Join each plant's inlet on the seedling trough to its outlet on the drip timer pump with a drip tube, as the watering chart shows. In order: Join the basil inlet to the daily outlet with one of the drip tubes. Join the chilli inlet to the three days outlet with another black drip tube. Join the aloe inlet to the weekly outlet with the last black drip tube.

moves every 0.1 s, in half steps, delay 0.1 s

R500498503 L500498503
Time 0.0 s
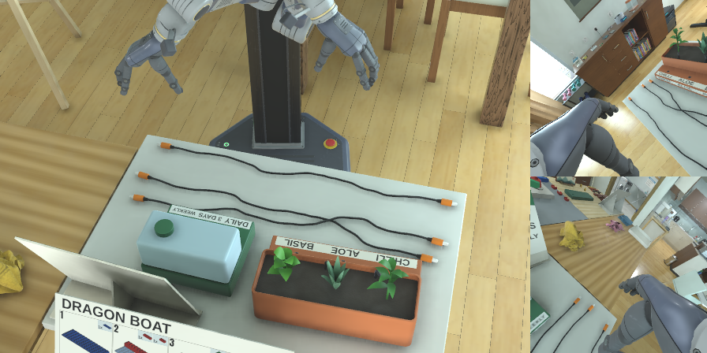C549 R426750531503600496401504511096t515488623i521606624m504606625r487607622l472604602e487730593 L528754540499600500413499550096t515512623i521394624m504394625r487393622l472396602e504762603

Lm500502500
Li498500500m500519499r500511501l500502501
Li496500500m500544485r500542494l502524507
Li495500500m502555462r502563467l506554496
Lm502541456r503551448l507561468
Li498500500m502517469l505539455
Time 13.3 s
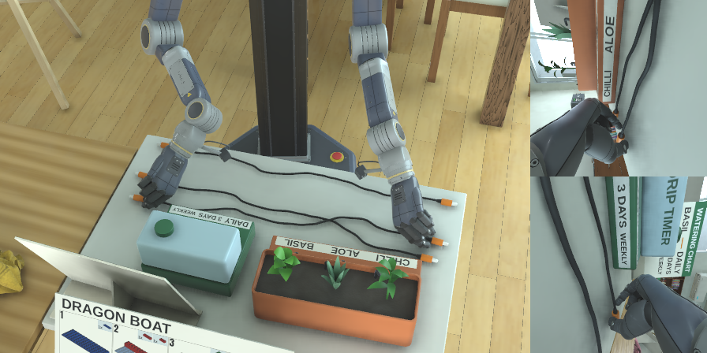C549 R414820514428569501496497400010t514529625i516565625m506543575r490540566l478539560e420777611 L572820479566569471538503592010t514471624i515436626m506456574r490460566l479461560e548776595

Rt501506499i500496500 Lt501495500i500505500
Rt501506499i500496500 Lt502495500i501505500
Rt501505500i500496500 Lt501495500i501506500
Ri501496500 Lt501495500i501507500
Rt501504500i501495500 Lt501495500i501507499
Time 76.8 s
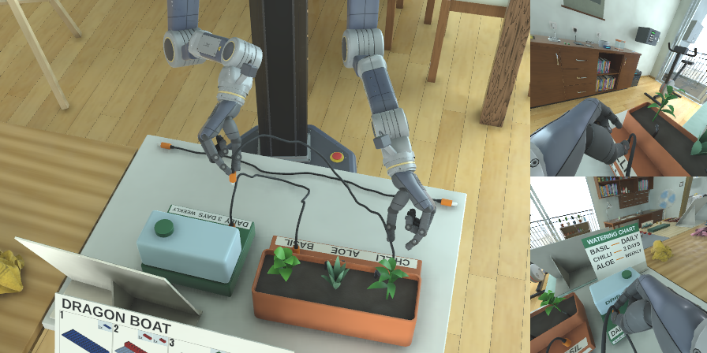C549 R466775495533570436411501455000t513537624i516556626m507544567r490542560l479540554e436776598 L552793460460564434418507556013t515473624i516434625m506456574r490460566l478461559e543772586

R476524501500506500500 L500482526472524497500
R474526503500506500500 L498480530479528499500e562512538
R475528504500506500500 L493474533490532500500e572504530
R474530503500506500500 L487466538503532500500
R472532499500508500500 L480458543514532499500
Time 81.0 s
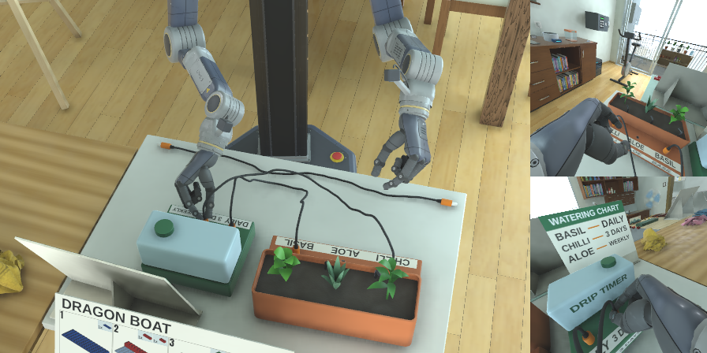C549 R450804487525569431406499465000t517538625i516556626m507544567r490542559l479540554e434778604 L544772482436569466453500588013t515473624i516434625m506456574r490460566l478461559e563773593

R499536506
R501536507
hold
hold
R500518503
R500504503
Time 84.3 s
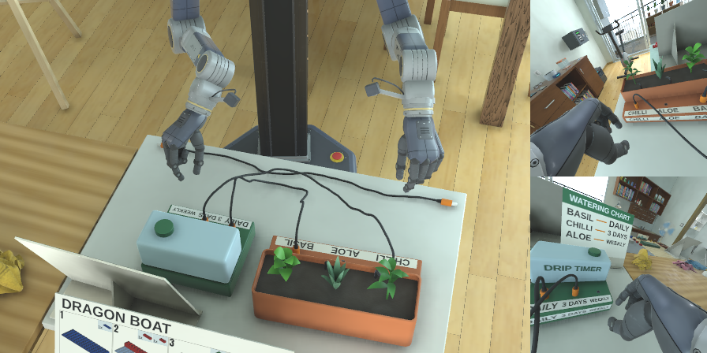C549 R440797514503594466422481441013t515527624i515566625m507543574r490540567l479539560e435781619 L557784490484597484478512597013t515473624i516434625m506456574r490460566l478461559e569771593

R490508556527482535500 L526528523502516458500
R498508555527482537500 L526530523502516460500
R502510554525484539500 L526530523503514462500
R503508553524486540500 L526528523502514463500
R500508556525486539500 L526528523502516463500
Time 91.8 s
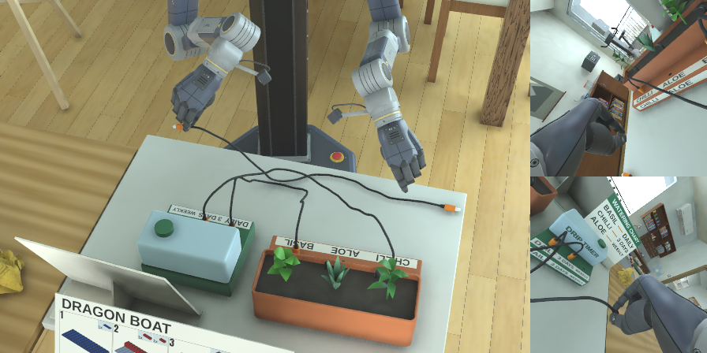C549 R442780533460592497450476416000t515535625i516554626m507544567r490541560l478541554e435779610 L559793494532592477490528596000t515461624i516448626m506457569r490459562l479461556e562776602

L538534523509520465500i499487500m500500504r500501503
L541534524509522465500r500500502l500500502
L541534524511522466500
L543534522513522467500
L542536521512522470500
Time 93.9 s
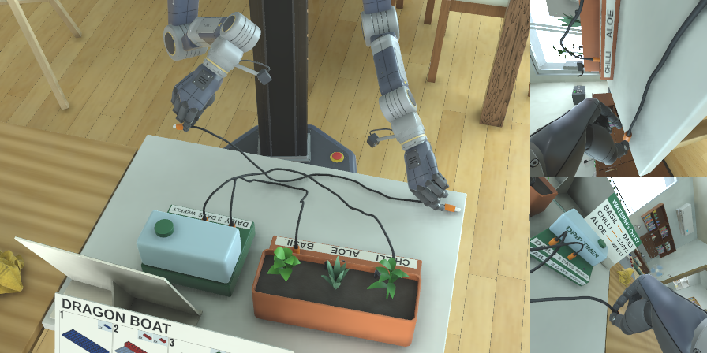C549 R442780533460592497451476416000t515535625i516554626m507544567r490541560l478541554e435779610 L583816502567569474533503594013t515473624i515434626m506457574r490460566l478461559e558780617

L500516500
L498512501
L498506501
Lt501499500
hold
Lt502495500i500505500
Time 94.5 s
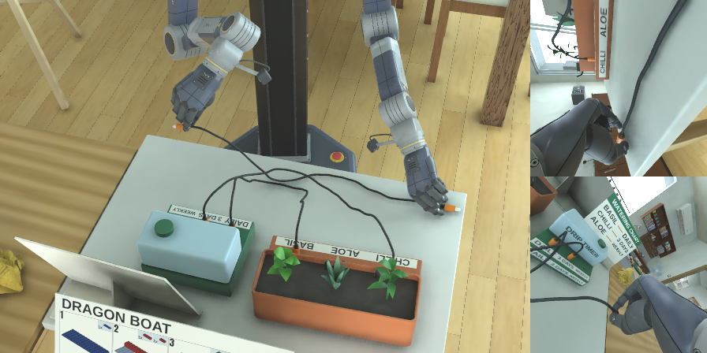C549 R442780533460592497451476416000t515535625i516554626m507544567r490541560l478541554e435779610 L583820502567569474533503594013t513473624i515434626m506457574r490460566l478461559e558780617

Li500506500
L501502502i500507500
Lt502495500i501507499
L500502503500498500500i501507499
L500502503t501495500i501507499
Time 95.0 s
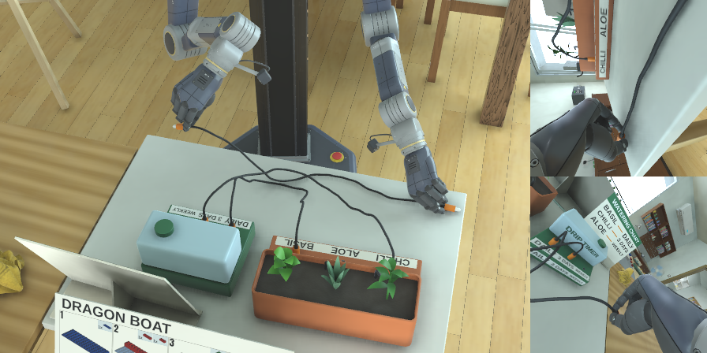C549 R441780533460592497451476416000t515535625i516554626m507544567r490541560l478541554e435779610 L583820502568569474533503594005t514468624i516441626m506457574r490460566l478461559e558780617

Lt501495500i501505500
Lt501495500i501506500
Lt501497500
Lt501496499i501506498m500500499
Lt502491497i502509496m500500497r500500497l501499498
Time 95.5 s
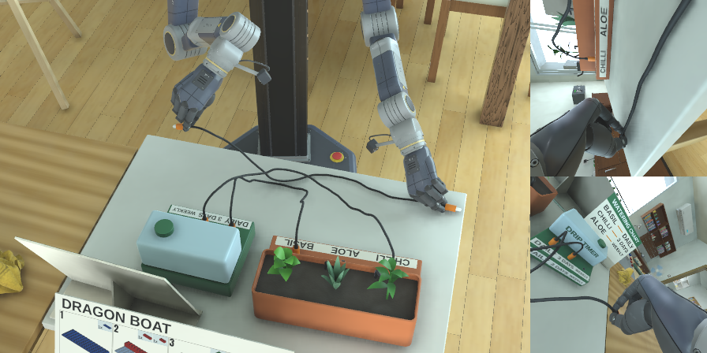C549 R441780533460592497451476416000t515535625i516554626m507544567r490541560l478541554e435779610 L583820502568569474532504595000t514464625i516445627m506457574r490460566l478461559e558780617

Li502510496
Lt502489497i502512496m500500497r500500497l501500497
Lt501490497m500500497r500500497l500500498
Lm500500497l500500498
Lm500500497r500500497l500500498
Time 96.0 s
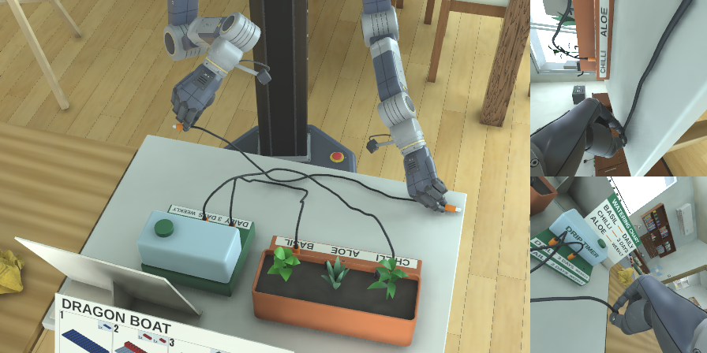C549 R441780533460592497451476416000t515535625i516554626m507544567r490541560l478541554e435779610 L583820502568569474532504595000t514463624i516445626m506456570r490460562l479460556e558780617

hold
Lm500500497r500499497l500499498
L501498504
L501492504m500500497r500499498l500499498
R500498500 L501480502
R500496500498502497500 L497464500500500503500t501493498i501509497m500499498r500499499l500499499e513498497
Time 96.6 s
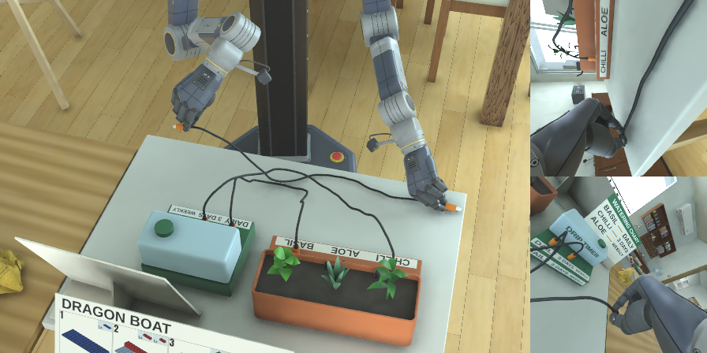C549 R442780533460592497451476416000t515535625i516554626m507544567r490541560l478541554e435779610 L583819502568569475532503595000t514463624i516445626m507456565r490459558l478459552e558780617

R501496494494502492500 L492446496498498507500t501495499i501507498m500499501r500499500e517496492
R501494489490502487500 L487436493496492511500m500500502r500499502l501500501e518494484
R502492483486504483500 L473432485494488518500m500500503l501501502
R501490479482504481500 L464436480491484525500t501493498r500500502
R501490479482506481500 L457446475489480531500
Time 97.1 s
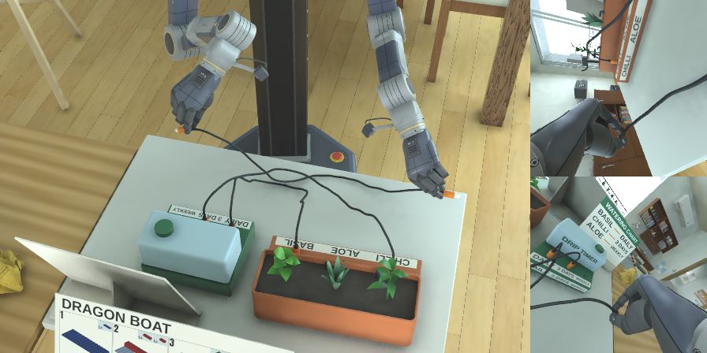C549 R443779529470595490446475420000t515535625i516554626m507544567r490541560l478541554e435779609 L578804499561576476525510596000t514464625i516446626m507456566r490458559l479459553e561779614

R502490480485506481500 L455454472489478534500
R504490479485506481500 L452458471487478535500
R505490481485506481500 L452462471487478535500
R505492483488506481500 L452462471487478535500
R504490482488506481500 L451462473487478538500
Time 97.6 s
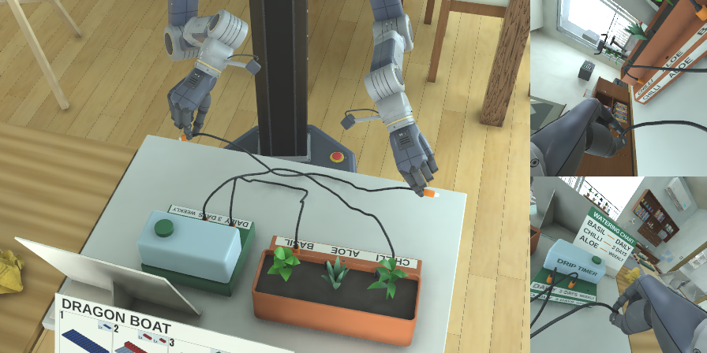C549 R444776522486597478437474427000t515535625i516554626m507544567r490541560l478541554e435779608 L565793491538590477499525597000t514464625i516445626m507456567r490458560l479459554e564776602

R507492479487508480500 L451464473487478538500
R507492479487508480500 L453466473487476535500
R507492479487508480500 L455470472487476535500
R507492479487508480500 L455474472486478537500
R507492479487508480500 L457480475487478538500
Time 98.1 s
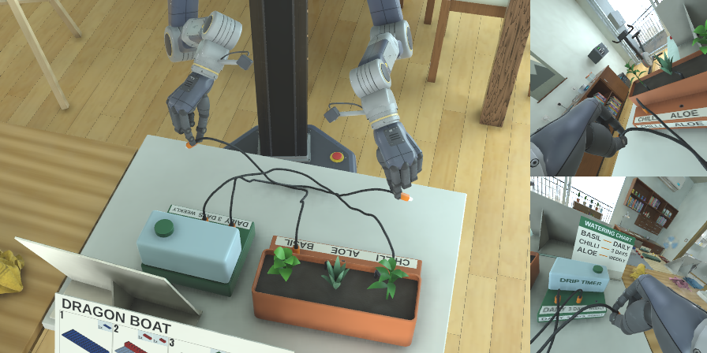C549 R447774516502594467427479435000t515535625i516554626m507544567r490541560l478541554e435779606 L551784483511595471468531590000t514464625i516445626m507456567r490458560l479459554e562773592

R508494481487506480500 L460486475488478537500
R506494482488506481500 L460494475487478535500m500501501r500500501l500500501
R506496482488508481500 L462500477486476537500
R508496481485508481500 L464502480487476538500
R506496482486508483500 L468504482487478535500e487496490
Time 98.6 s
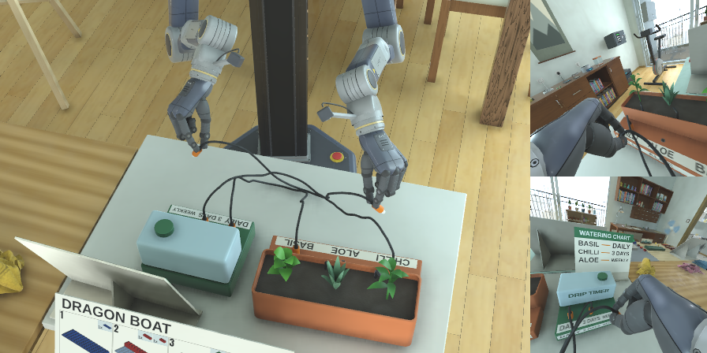C549 R449773509517588455420486442000t515535625i516554626m507544567r490541560l478541554e435778606 L539782475485590459440524576000t514464625i516445626m507456568r490458560l478459555e556771586

R505498483488506481500 L469510483487478535500
R506498482488506481500 L470518481487478535500
R507500479487508480500 L469528476489478534500
R507500479485508481500 L468536469489480531500
R506500482486508483500 L470542465490484526500
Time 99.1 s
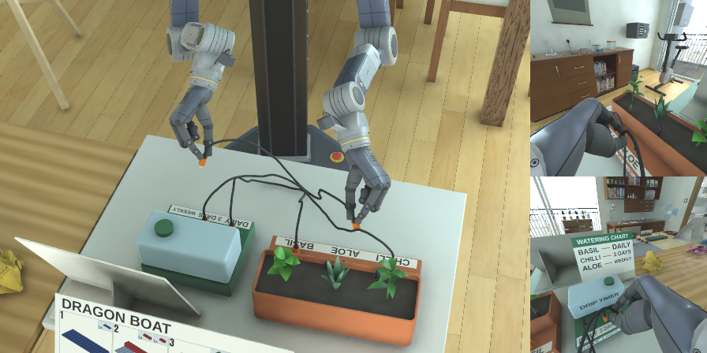C549 R452772503528578443414494449000t515535625i516554626m507544567r490541560l478541554e436778606 L529787468467577445420508559000t514464625i516445626m507457568r490458560l478459555e551771585

R506498485489506483500 L476542466492488519500
R504498489493504488500 L485532474496494511500
R503500495495502494500 L493522485499498506500t501492498i501509498r499500499
L498508494500498503500t501493498i501508498m500499499l500500499
hold
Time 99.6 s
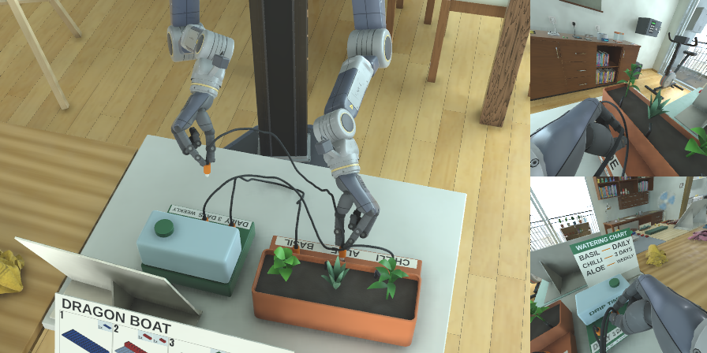C549 R453772499533570437412500453000t515535625i516554626m507544567r490541560l478541554e436779607 L524796460462570439415500553000t514464625i516446626m507457568r490458560l478459555e547768580

Lm500499500l501500500
Lt502492498m500500501r500500501
hold
hold
hold
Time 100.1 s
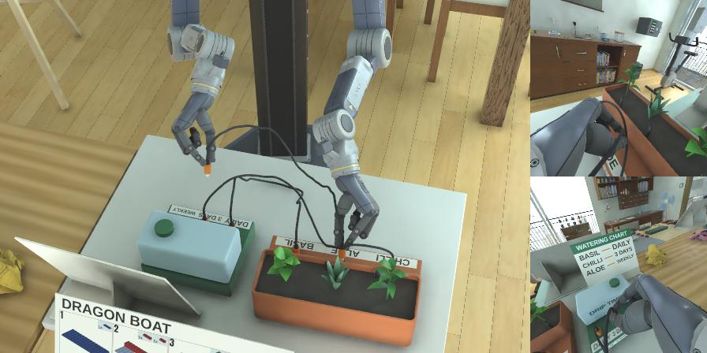C549 R453772499533570437412500453000t515535625i516554626m507544567r490541560l478541554e436779607 L524796460462570439415500553000t514465625i516447626m507456568r490459560l479459555e547768580

hold
L501500504
hold
L502502509
L503504510
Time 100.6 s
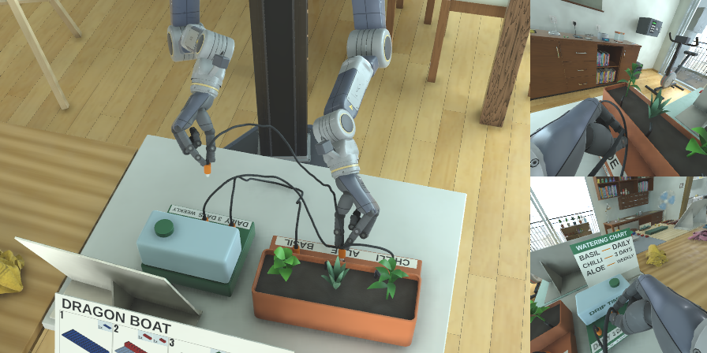C549 R453772499533570437412500453000t515535625i516554626m507544567r490541560l478541554e436779607 L524796461462570439415500553000t514465625i516447626m507456568r490459561l479459555e547768580

L503506510
L502506506
L501508504
L500510503
L500510503
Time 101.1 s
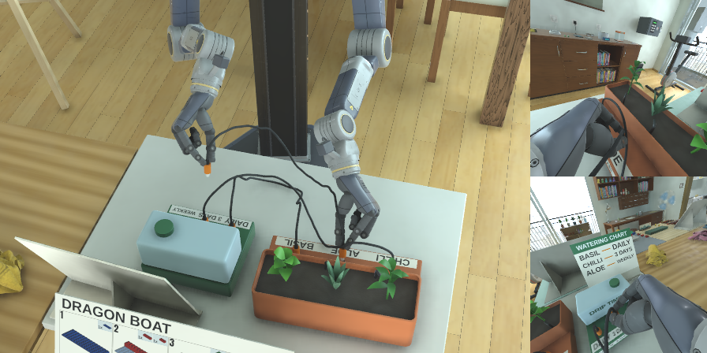C549 R453772499533570437412500453000t515535625i516554626m507544567r490541560l478541554e436779607 L525799462462570439415500553000t514465625i516447626m507456568r490459561l479459555e547769582

L501508502
L500506500
L499502498
L500500497
L502500493
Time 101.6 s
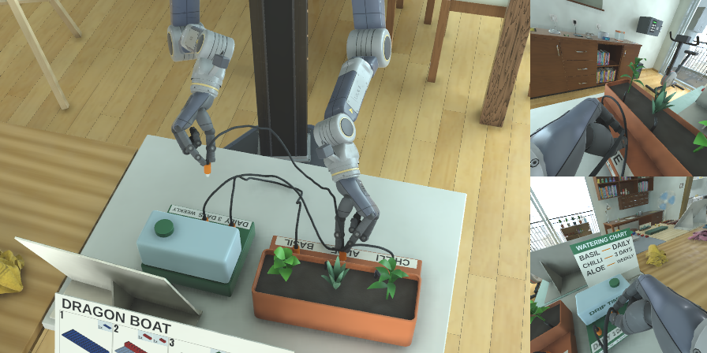C549 R453772499533570436412500453000t515535625i516554626m507544567r490541560l478541554e436779607 L525801462462569439415500553000t514465625i516447626m507456568r490459561l479459555e547769582

R500498500 L502502493
L502502493
L500506497500502500500
L500512503t501490497i501509497m500500499r500500499
L501516504t501489497m500500498r500500498l500500499
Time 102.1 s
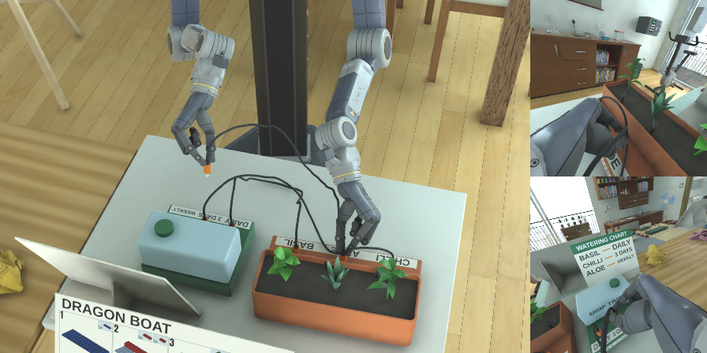C549 R453772499533570436412500453000t515535625i516554626m507544567r490541560l478541554e436779607 L525801460461569439416500554000t515465625i516447626m507456568r490459561l479459555e547768580

L501518504t501488497i502510497r500499498l500500498
L501516504t500487496i502511496m500500497r500499498
Lr500499498l500499498
Lm500499498r500499498
Lm500499498r500499498
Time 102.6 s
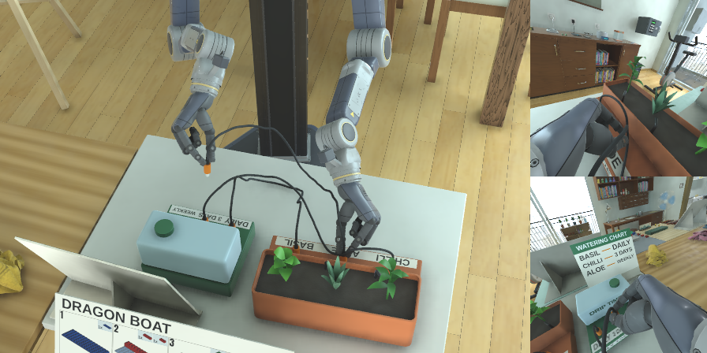C549 R453772499533570436412500453000t515535625i516554626m507544567r490541560l478541554e436779607 L525802460461569439416500554000t517464625i517446626m507456564r490458558l478459552e547768581

hold
hold
hold
hold
hold
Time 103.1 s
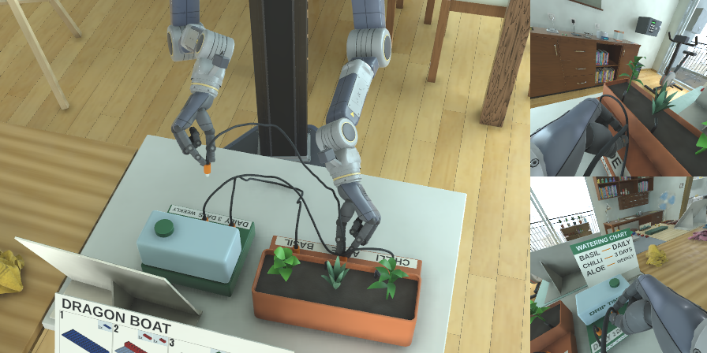C549 R453772499533570436412500453000t515535625i516554626m507544567r490541560l478541554e436779607 L525802460461569439416500554000t517464625i517446626m507455563r490457556l478458552e547768581

L499516506
L499522508
L499528508
L499534508
L500538510
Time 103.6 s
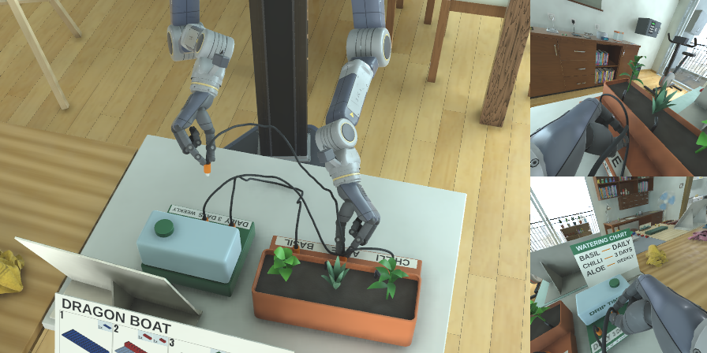C549 R453772499533570436412500453000t515535625i516554626m507544567r490541560l478541554e436779607 L525803460461568438416501554000t517464625i517446626m507455563r490457556l478458552e547769581

L500542510
L499536506
Lt498490497i501511497m500500501
Lm500501502r500501501
hold
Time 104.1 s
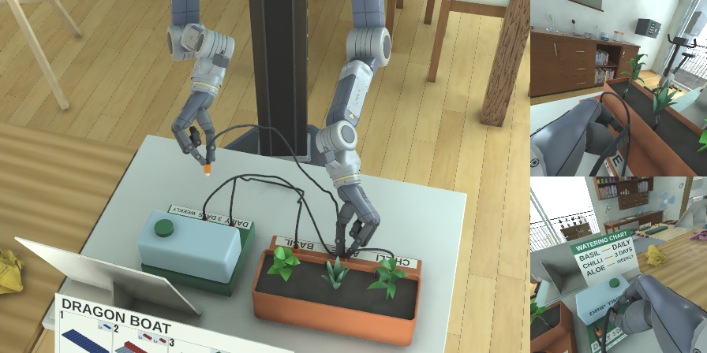C549 R453772499533570436412500453000t515535625i516554626m507544567r490541560l478541554e436779607 L525804460461567437416501554000t518464625i517446626m507455563r490457556l478458552e547769581

hold
Lm500500501r500500501l501501501
hold
L499532508
L499518506
L498504501
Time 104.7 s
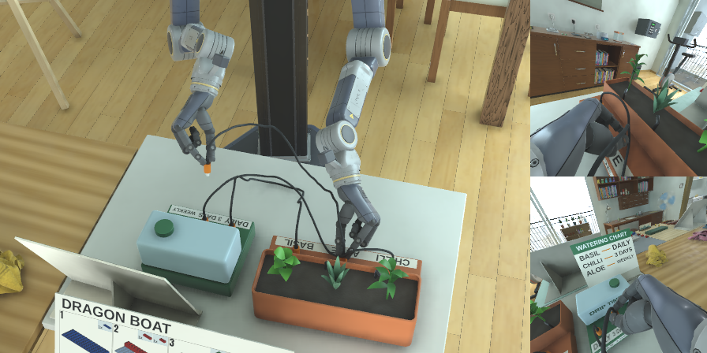C549 R453772499533570436412500453000t515535625i516554626m507544567r490541560l478541554e436779607 L525804460461568437416501554000t518464625i517446626m507456565r490458558l479459552e547769581

L498498501
L500494503t499489497
L500494503t499494498i501506498m500501502r500501502l500500501
L500494503t499502499i500496499m500500506r500502503l500500503
Lt499508499i499489499m500501508r500501503l500501503
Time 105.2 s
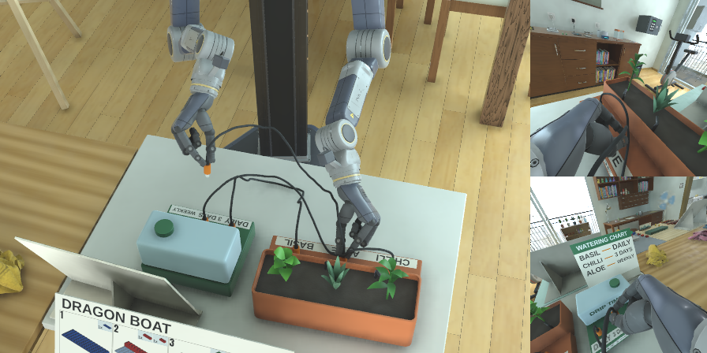C549 R453772499533570437412500453000t515535625i516554626m507544567r490541560l478541554e436779607 L525803460462570439415500553000t516464625i516446626m507456566r490458558l479459553e547769581

Lt500508500i499488499m500500506r500502504l501502504
Lt500507500m500500502l501502503
Lt500503500m500500501r500501503l501501503
Li500499500
hold
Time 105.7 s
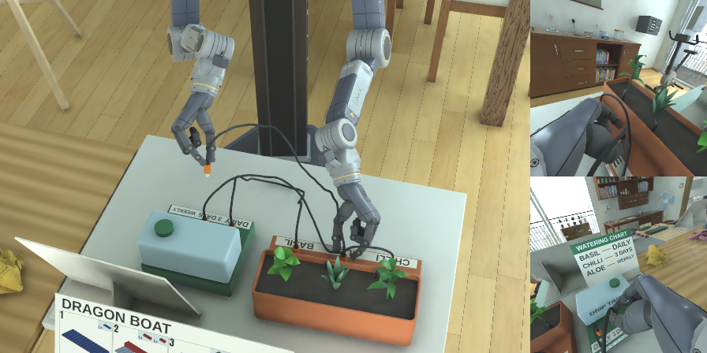C549 R453772499533570437412500453000t515535625i516554626m507544567r490541560l478541554e436779607 L525803460462570439415500553012t515472624i515433625m507456573r490461564l479462558e547769581

L500498503r500499501l500499501
L501498504r500499501
L502494506
L505490509
R500500503 L510484515
L513478520e515508513
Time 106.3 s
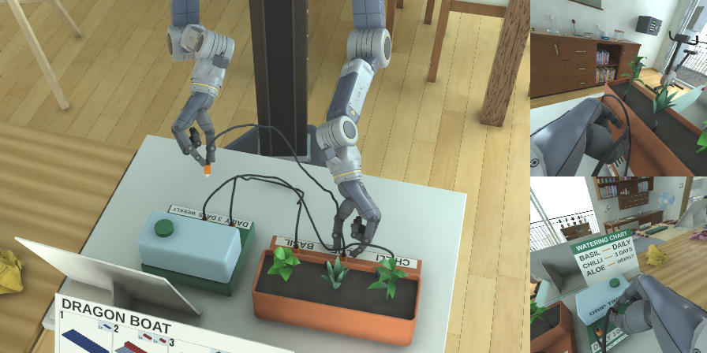C549 R453772499533570437412500453000t515535625i516554626m507544567r490541560l478541554e436779607 L526801462462570439416500554013t515473624i515434625m507457574r490460566l479461560e547769582

R494506502500502500500 L513464523500502500500
R488514501500504500500 L508450524500508500500
R480524498499506498500 L500442526500516500500
R472532497499506498500 L491438525500524500500
R465542497500508500500 L480440526500532500500
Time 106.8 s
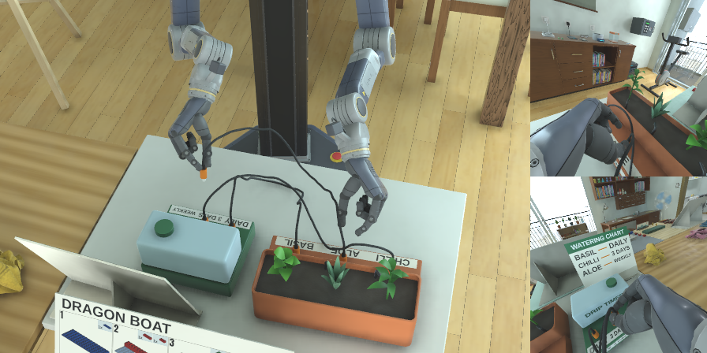C549 R450776498532569435410500456000t515535625i516554626m507544567r490541560l478541554e436779609 L527789468457570443420500560013t515473624i515434625m507457574r490460566l479461560e551772587

R462546497500510500500 L474446528500538500500
R458548492500510500500 L470452526500540500500
R456546483500510500500 L468456525500536500500
R462544477 L472462519498530501500
R469540476500504500500 L480472516498524501500
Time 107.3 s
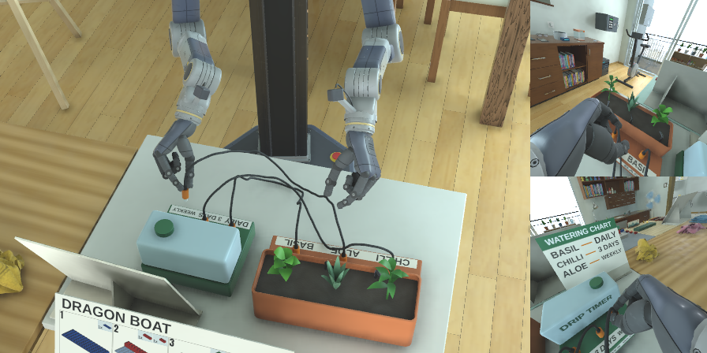C549 R439789495526569433407500464000t515535625i516554626m507544567r490541560l478541554e436780613 L519776475440570460444500583013t515473624i515434625m507457574r490460566l479461560e556772588

R479532483 L486482511500516500500
R489524493 L492488506500508500500
R497512500
hold
hold
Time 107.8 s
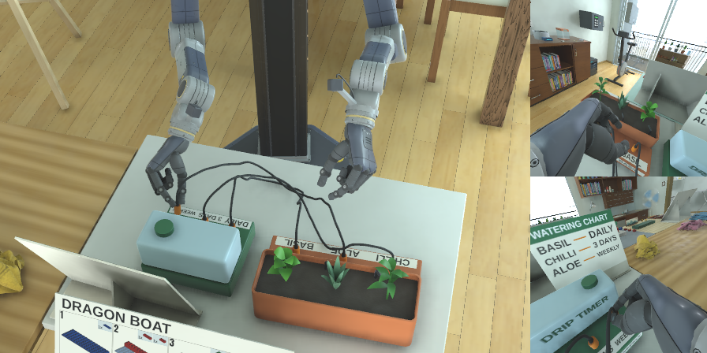C549 R435796492525569433406500465000t515535625i516554626m507544567r490541560l478541554e435780612 L517772477436569466453500588013t515473624i515434625m507457574r490460566l479461560e558771587

hold
hold
L500500503
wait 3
R501502504
R501506507
R501512507
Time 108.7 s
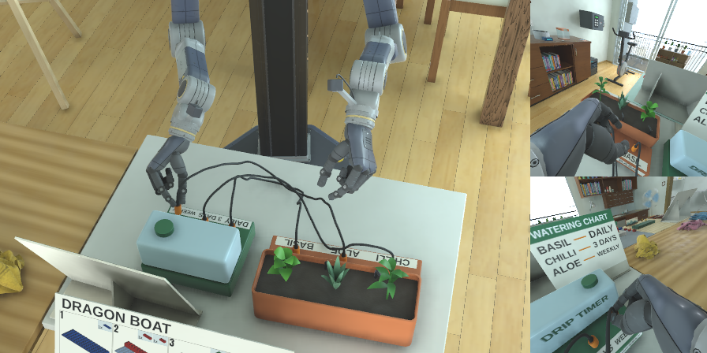C549 R435796492525570433406500465000t515535625i516554626m507544567r490541560l478541554e435780612 L516773477436569466453500588013t515473624i515434625m507457574r490460566l479461560e558771587

R499514506
R501512504
R500510503
R500510503
R500510503
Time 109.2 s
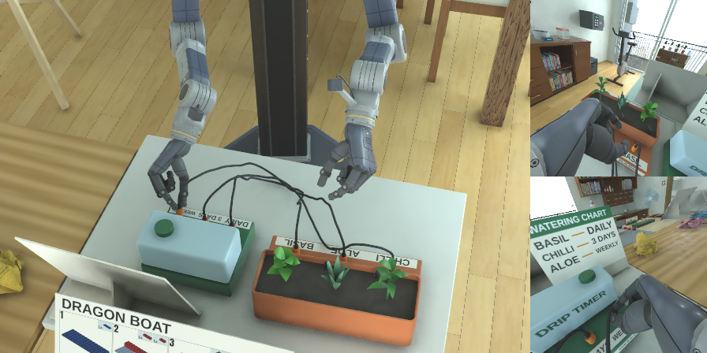C549 R435800493525570433406500465000t515535625i516554626m507544567r490541560l478541554e436780613 L517773477436569466453500588013t515473624i515434625m507457574r490460566l479461560e558771587

R498506501
R498504497
R495504494501500502500
R493504495
R496510498t500507498i501494498l501500501
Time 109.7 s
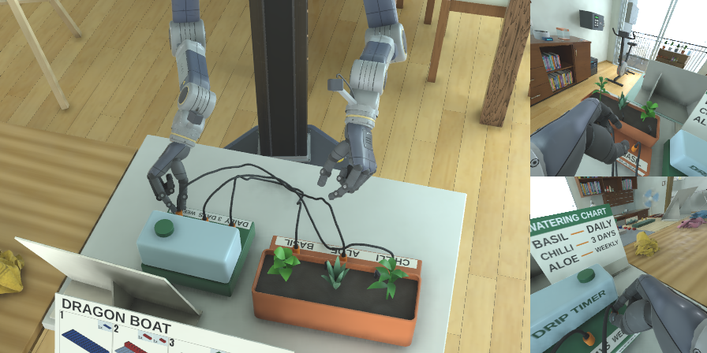C549 R435801492525570433406500465000t515535625i517554626m507544567r490541560l478541554e436780613 L517773477436569466453500588013t515473624i515434625m507457574r490460566l479461560e558771587

R498516501t500508498i501493498l501500500
R500522503t499509497i501492497m500500499r500500499
R499528506t499510497i501491497m500500498r500501498l500500499
R499532506t499509497i501492497l500501498
R501536507 L500500500
